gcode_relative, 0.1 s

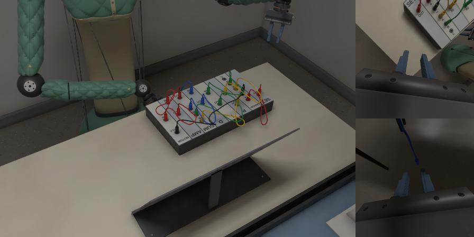R 448 237 610, 49 50 -71, 71 -70 0, 29. L 456 716 1024, 34 -24 -91, -57 -82 0, 29. Camera 1775 8 1938, -70 15 -70, 21 98 0

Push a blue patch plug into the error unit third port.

T1 G91 G1 X8.5 Y5.2 Z-14.4 A0.7 B-0.1 C0.0 S28.8
